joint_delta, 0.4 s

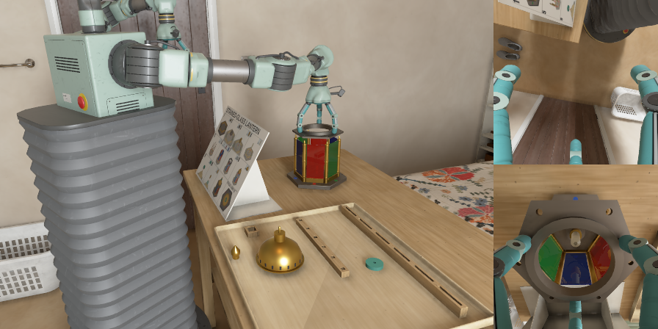R joints 81 30 -73 47 -143 115 -52, 648 -330 984, 0 0 -100, -87 -50 1, 119, tips 0 -69 147, 58 33 148, -59 33 148. L joints 118 43 -91 114 -106 121 -136, 410 190 1204, 0 0 -100, -98 -22 0, 142, tips 0 82 147, 71 -41 147, -71 -41 147. Torso joints 435. Base. Camera -514 -1111 1371, 67 66 -35, 69 -72 -4

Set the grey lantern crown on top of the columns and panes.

R491504503508500494511485t501515501i484486501m510493501 B500500500
